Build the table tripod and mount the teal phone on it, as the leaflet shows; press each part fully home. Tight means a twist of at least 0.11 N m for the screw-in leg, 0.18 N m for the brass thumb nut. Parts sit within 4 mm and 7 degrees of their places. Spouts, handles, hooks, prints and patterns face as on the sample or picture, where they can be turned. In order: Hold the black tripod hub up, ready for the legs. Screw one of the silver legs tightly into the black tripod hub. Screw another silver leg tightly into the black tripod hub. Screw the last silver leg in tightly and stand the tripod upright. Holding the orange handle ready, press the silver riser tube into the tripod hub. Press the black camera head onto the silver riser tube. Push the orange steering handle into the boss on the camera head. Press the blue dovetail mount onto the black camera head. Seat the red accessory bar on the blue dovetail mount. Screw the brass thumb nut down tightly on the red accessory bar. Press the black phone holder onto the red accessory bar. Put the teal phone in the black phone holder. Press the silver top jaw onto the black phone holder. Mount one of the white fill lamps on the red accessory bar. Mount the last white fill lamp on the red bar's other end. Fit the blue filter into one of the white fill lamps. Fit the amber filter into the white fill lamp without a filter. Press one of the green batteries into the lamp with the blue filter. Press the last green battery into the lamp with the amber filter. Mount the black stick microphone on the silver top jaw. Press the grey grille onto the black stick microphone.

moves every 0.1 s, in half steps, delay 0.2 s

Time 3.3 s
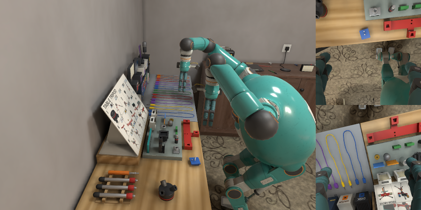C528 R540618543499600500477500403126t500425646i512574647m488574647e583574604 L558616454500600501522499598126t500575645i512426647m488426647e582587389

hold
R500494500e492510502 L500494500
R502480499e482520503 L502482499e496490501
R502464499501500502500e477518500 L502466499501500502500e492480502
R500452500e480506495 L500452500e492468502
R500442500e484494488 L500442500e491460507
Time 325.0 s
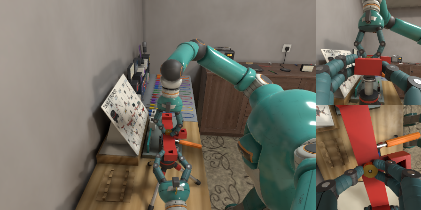C528 R512611415498600498598502479015t500484645i512517646m488517646e543553486 L513615385494468594600501507035t500527645i512474646m488475646e554585287

R500500500498538501500
R500500500498536501500i500476489e508484498
R500498500500528500500
R499498498501520502500
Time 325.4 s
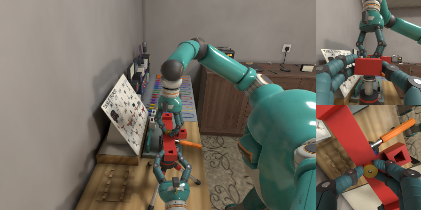C528 R512611416497600498588502453015t500484645i512516646m488517646e544551486 L513616385494468594600501507035t500527645i512474646m488475646e554585287

R499500498501514502500
R500498500500512500500
R500498500500512500500
R500498500500514500500
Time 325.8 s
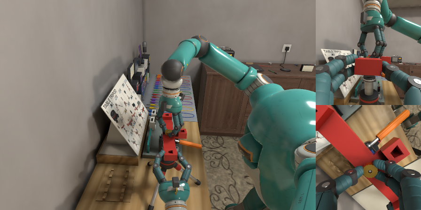C528 R512611416497600499579502439015t500484645i512516646m488517646e545549485 L513616385494468594600501507035t500527645i512474646m488475646e554585287

R500498500501514502500
R500498500501514502500
R500498500500514500500
R500500500500514500500
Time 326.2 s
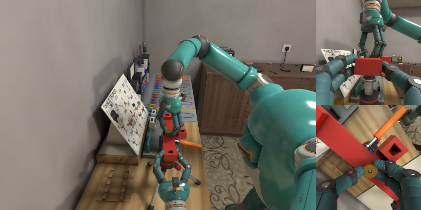C528 R512611416497600499574501432015t500484645i512516645m488517646e545549485 L513615385494468594600501507035t500527645i512474646m488475646e554585287

R500500500500514500500
R500498500500514500500
R499498498500514500500
R499500498500514500500
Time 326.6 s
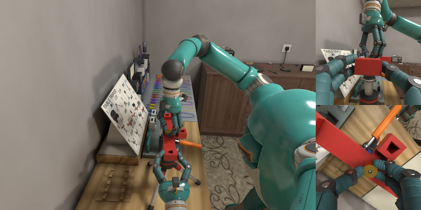C528 R512611416497600499567501426015t500484645i512516645m488517646e545548485 L513615385494468594600501507035t500527645i512474646m488475646e554585287

R500500500500514500500
R500498500501514502500
R500498500501514502500
R500500500500514500500
